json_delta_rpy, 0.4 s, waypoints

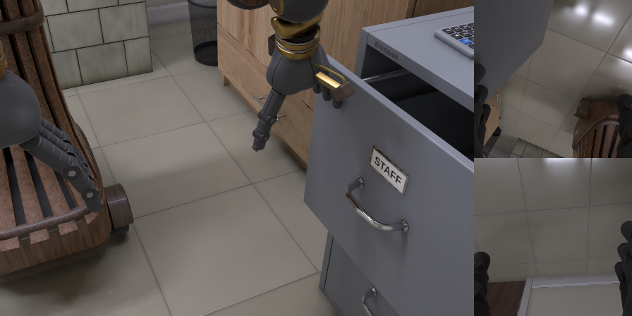R 666 17 717, 0 0 -100, 0 100 0, 126, tips 0 -75 145, 23 74 147, 0 74 147, -23 74 147. L 522 432 630, -22 19 -96, 22 -95 -24, 126, tips 0 76 145, 23 -73 146, 0 -74 147, -23 -74 147. Camera 1103 57 1066, -72 34 -61, 42 91 1

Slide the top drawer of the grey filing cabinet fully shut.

{"right": {"position": {"x": -0.2, "y": 0.0, "z": 0.0}}, "left": {"position": {"x": -0.6, "y": 75.6, "z": -4.7}, "rotation": {"roll": 4.9, "pitch": -0.5, "yaw": -1.9}, "thumb": {"thumb_x": 0.0, "thumb_y": 0.1, "thumb_z": 0.0}, "index": {"index_x": 0.0, "index_y": -12.8, "index_z": -5.6}, "middle": {"middle_x": 0.0, "middle_y": -0.3, "middle_z": -0.1}}}
